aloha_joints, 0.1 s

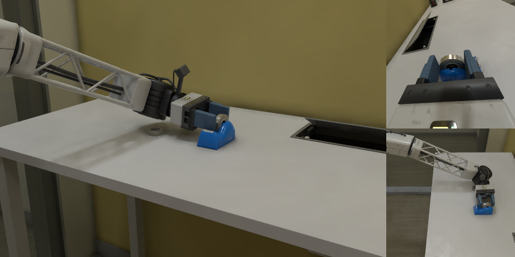R joints -85 75 1 38 -86 82 -63, 309 1257 56, 99 2 -13, 1 -100 -6, 53. Camera 820 379 352, -53 80 -30, 84 55 -2
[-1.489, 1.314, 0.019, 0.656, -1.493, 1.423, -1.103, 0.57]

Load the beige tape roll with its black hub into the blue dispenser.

[-1.489, 1.314, 0.019, 0.656, -1.494, 1.423, -1.103, 0.73]
